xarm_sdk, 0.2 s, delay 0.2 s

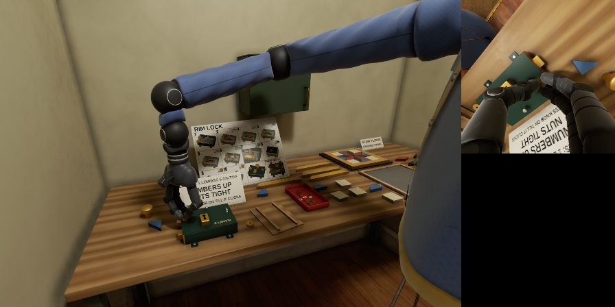R 704 86 69, 0 0 -100, 97 23 0, 0, tips 0 -8 172, 15 14 177, -15 15 176. Base. Camera 160 427 484, 66 -68 -34, -73 -68 -5
arm.set_servo_cartesian([703.7, 86.0, 69.5, -179.9, 0.1, 103.1])
arm.set_gripper_position(1)
arm.move_thumb(0.0, -8.1, 172.1)
arm.move_index(15.2, 13.8, 176.6)
arm.move_middle(-15.2, 15.2, 176.4)
base.move(0.0, 0.0, 0.0)

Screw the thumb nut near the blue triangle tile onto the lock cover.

arm.set_servo_cartesian([704.6, 83.6, 64.5, -180.1, 0.2, 124.0])
arm.set_gripper_position(211)
arm.move_thumb(0.0, -34.7, 177.4)
arm.move_index(15.2, 26.4, 178.3)
arm.move_middle(-15.2, 27.0, 178.2)
